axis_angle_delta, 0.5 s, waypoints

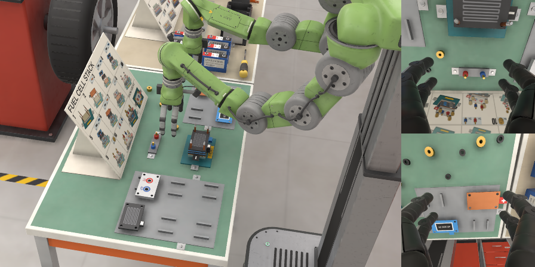R 525 -290 118, -1 0 -100, -2 -100 0, 108, tips 18 -62 147, 18 62 147, -18 62 147, -18 -61 147. L 545 -20 105, 0 0 -100, -1 100 0, 108, tips 18 62 147, 18 -62 147, -18 -61 147, -18 62 147. Base. Camera 298 1325 1296, 8 -73 -67, -99 -15 5

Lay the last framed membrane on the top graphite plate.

right position: -5.1 8.4 -0.9; rotation: -0.05 -0.34 0.94 1.0; gripper: 10.8; index: 0.0 0.1 0.0; middle: 0.0 0.0 0.0; ring: 0.0 0.0 0.0
left position: 1.2 10.1 -0.9; rotation: -0.37 -0.92 -0.16 0.1; gripper: 10.8; thumb: 0.0 0.0 0.0; index: 0.0 0.0 0.0; middle: 0.0 0.0 0.0; ring: 0.0 0.0 0.0
base: 0.0 0.0 0.0
